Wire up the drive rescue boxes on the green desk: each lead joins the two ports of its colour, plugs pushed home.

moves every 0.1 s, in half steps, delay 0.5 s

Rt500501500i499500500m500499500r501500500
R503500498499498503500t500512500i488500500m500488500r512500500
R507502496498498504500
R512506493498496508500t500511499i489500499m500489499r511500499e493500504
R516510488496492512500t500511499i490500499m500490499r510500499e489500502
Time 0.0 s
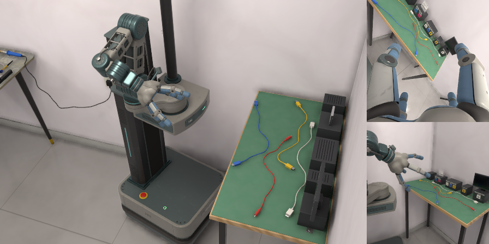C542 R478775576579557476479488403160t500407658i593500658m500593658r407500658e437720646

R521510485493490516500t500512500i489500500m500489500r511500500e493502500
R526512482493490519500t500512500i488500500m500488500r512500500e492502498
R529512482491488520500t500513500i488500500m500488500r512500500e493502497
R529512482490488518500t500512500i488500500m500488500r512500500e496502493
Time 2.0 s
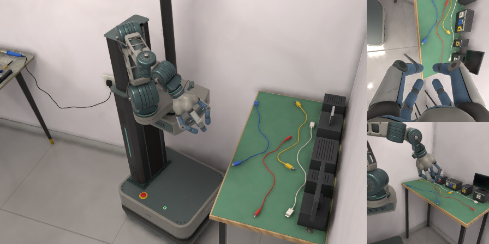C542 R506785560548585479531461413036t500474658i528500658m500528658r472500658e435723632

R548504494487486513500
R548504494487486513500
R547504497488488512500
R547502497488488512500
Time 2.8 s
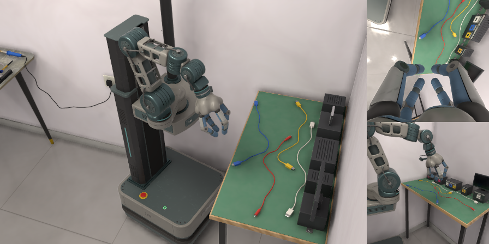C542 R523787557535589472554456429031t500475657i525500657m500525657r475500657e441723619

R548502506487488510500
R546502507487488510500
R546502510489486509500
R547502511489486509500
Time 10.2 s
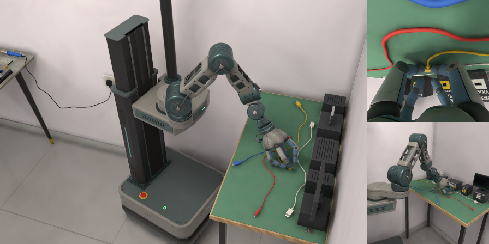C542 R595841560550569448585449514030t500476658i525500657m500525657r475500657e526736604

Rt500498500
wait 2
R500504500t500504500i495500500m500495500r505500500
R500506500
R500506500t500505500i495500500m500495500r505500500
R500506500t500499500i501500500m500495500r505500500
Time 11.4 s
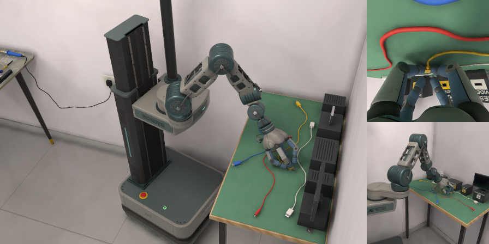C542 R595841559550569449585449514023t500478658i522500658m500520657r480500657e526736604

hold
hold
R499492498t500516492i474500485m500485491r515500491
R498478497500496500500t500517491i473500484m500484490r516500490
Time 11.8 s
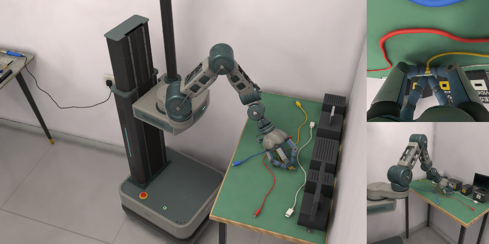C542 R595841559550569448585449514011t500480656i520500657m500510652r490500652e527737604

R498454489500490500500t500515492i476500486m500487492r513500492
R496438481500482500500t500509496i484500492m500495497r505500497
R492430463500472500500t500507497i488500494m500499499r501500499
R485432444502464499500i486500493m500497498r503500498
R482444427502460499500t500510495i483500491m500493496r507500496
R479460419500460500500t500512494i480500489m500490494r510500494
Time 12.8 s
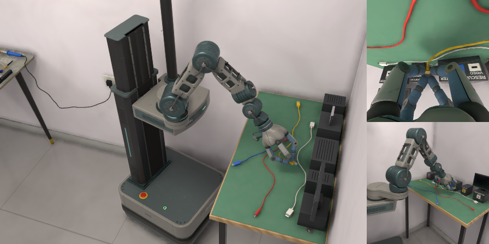C542 R593826552559570459581449530012t500479657i520500657m500511653r489500653e509728595

R500500500500498500500t500507497i488500494m500499499r501500499
Rm500498499r502500499
hold
hold
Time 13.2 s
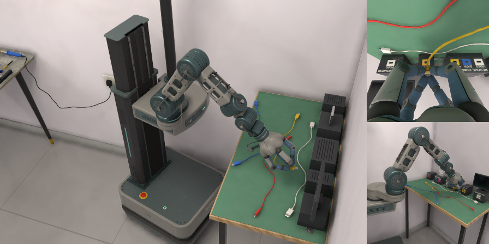C542 R590820538567569473572449548011t500480656i519500657m500510652r491500652e498729584

hold
R505512497
R511526496500498500500
R519544493
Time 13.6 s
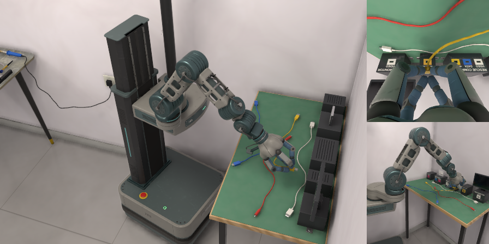C542 R590820537568569475570449549013t500479656i520500657m500511653r489500653e498730583

R521552492500496500500
R524546490t500509496i486500493m500495497r505500497
R524532490500498500500
R521516492t500508497i487500494m500497499r503500499
R517508494
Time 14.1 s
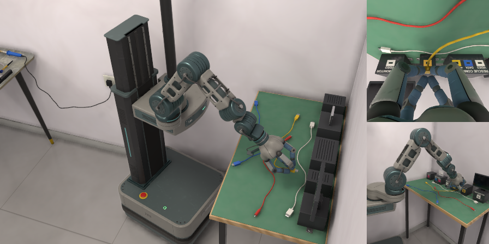C542 R591822537568569476570449550013t500479656i520500657m500511653r489500653e500731582

R516502495
R513500494m500497498
R509498495
R507498496
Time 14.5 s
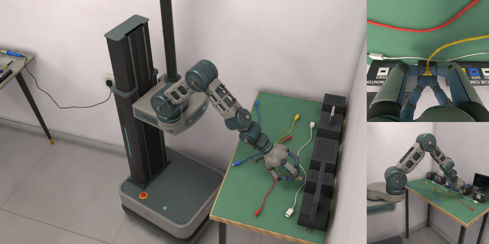C542 R596832535568570477569449551012t500479656i520500657m500511652r489500652e508738577

R506500499
hold
hold
R505500497499500498500t500510495i484500492m500494496r506500496
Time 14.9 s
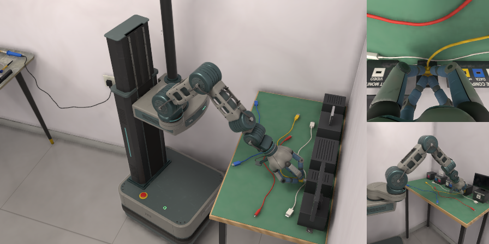C542 R599833534568570477569449551013t500479657i520500657m500511653r489500653e510739576

R510500497498500497500i483500492m500493496r507500496
R513500494499500494500t500512494i481500490m500491495r509500495
R516500495499500494500t500514493i477500487m500488493r512500493e501514495
R516500495497500495500t500517491i473500484m500484490r515500490
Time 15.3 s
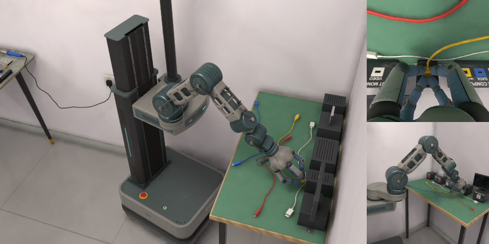C542 R600833533568570477569449551013t500479657i520500657m500511653r489500653e510739576

R516498492497500495500t500519490i470500482m500481488r518500488
Rt500521488i467500478m500479485r521500485
Rt500523486i464500475m500476482r524500482
hold
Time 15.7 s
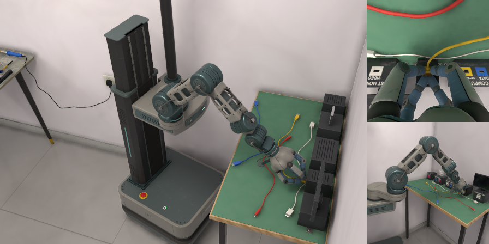C542 R602833533570568477568448552011t500480656i520500657m500510652r490500652e511740575

hold
R510496497
R503496498
R498498501
R494498501
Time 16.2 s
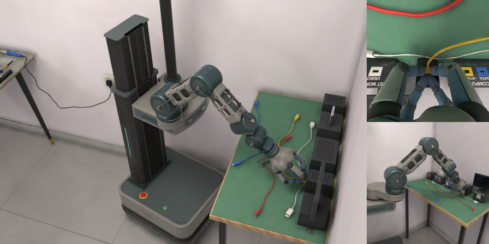C542 R602833533570567477567447552009t500481655i519500656m500509652r491500652e511741575

hold
R497498502
hold
hold
R500498500
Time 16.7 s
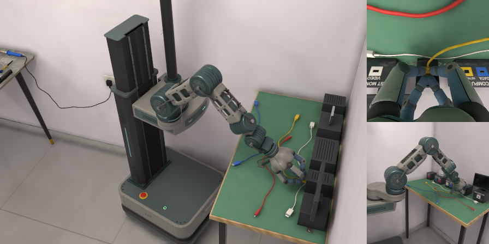C542 R602833533571566476567447552009t500481655i519500656m500509652r491500652e510741575

R503498498
hold
hold
R502498499t500505496i484500490
Rt500488499i506500499
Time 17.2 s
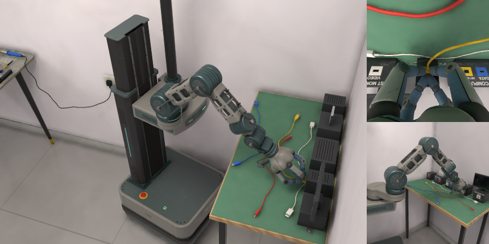C542 R602833533571566476567447552009t500481655i519500656m500509652r491500652e510741575

Rt500490498
Rt500489498i506500499
Rt500497500i507500499
Rt500502502i505500501
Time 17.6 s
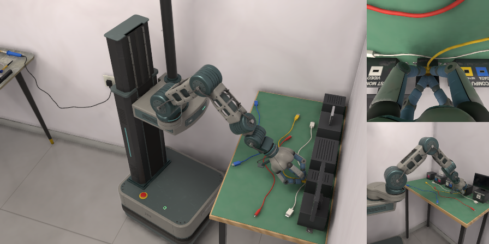C542 R602833533571566476567447552009t500481655i519500656m500509652r491500652e510741575

Rt500504503i502500502
Rt500503503
Rt500501502
Ri500500501
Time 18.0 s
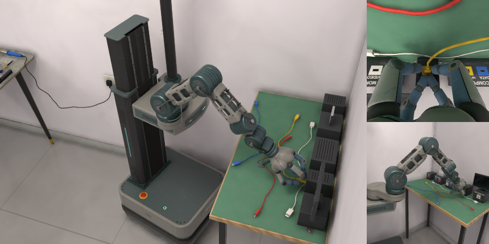C542 R602832533571566476567447552021t500468653i526500655m500509652r491500652e510741575

Ri500500501
hold
hold
R494492501
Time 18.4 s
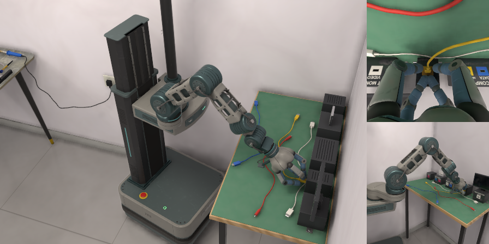C542 R602833533571566476567447552018t500472657i529500657m500509652r491500652e510741575

R488484500
R480476494500504500500
R473472479501508502500
R468476454502512503500
R465482430502516503500
R464494414502518503500
R464506410503518505500
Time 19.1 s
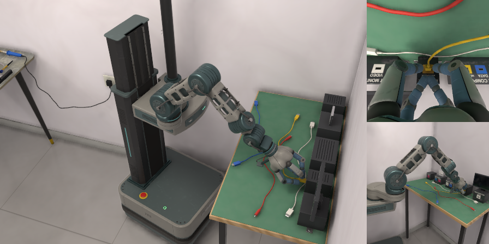C542 R600830533571566476567447552018t500472657i529500658m500509652r491500652e509740576

R467520415503518505500
R473530425502518503500
R480530444499514503500
R488524461499510503500
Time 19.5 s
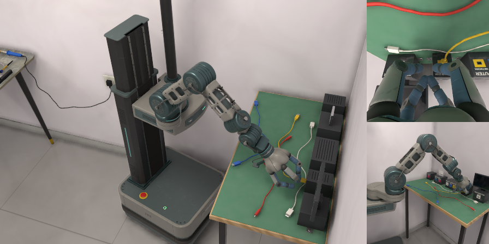C542 R592826519567568469574448543018t500472657i529500658m500509652r491500652e504737573

R496514481501506502500
R499504494
hold
hold
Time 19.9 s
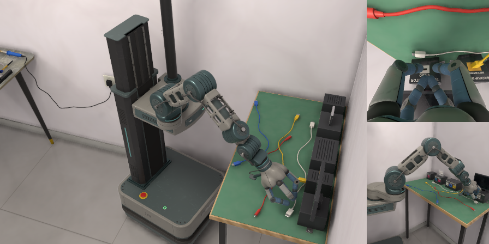C542 R586831503560570462580449533018t500472657i529500658m500509652r491500652e505742567

hold
hold
hold
R500504500t500511500i488500500m500506506r494500506
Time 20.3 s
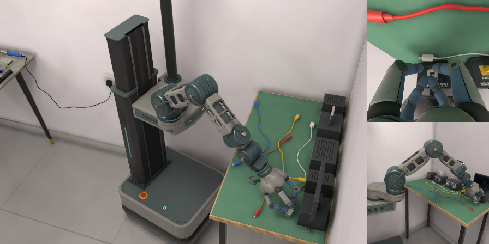C542 R585833500559571461581450531018t500472657i529500658m500509652r491500652e506744566

R502508499t500512500m500507506r493500506
R505514497t500512500i487500500m500505505r495500505
R506516499t500503498i495500497m500498499r502500499
R506516499t500510494i484500491m500483491r517500491
R505514497t500504498i493500497m500495497r505500497
R503512498t500511496i483500492m500486491r515500491
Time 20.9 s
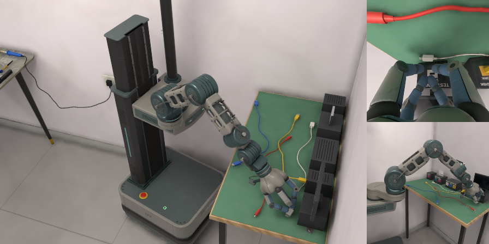C542 R585834500559571461581450531014t500480658i521500658m500513656r487500656e506744565

R502508499t500505499i491500497m500493496r508500496
R500508500t500499501i500500501m500501500r499500500
R500506500i501500500
R500506500500502500500
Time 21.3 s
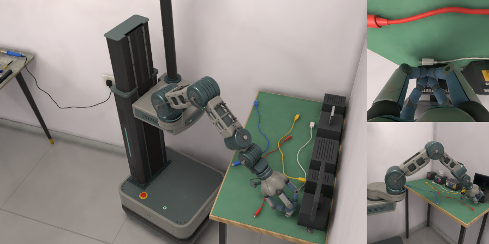C542 R587837500559571461581450531003t500488654i512500654m500510655r490500655e507746564

hold
R500502500t500504498i494500497m500494497r506500497
Rt500512494i482500490m500483490r517500490
Rt500513493i480500488m500480488r520500488
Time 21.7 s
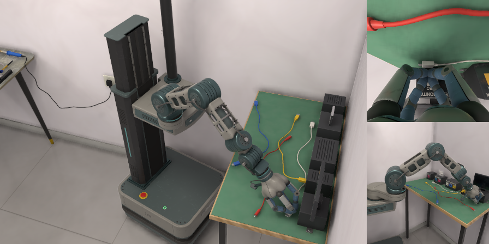C542 R587839499559571461581450531006t500487656i512500656m500512656r488500656e508747564

Rt500506497i490500495m500490495r510500495
Rt500499500i500500499m500499500r501500500
R502502499t500498501i502500501m500501501r499500501
R503504498i501500500r499500500
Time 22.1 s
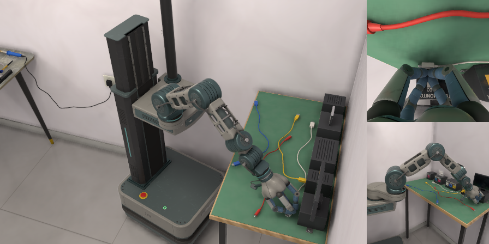C542 R587840499558571460581450530004t500488656i511500655m500511655r489500655e509748564

R502506499500498500500
R498506501500494500500t500506497i490500495m500490494r510500494
R495504503500486500500t500512493i480500488m500480487r520500487
R491504505500476500500t500514491i476500485m500476484r524500484
R485502507500464500500i477500485
R484500508500456500500t500514491i477500484m500476484r524500484
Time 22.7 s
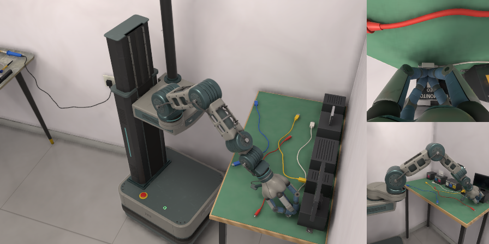C542 R587840499559571460581450530006t500488656i512500656m500512656r488500656e509748563

R482500509502452499500i476500483m500475483r524500483
R480500510502450499500t500515491r525500483
R480500510500448500500
R482500509500448500500
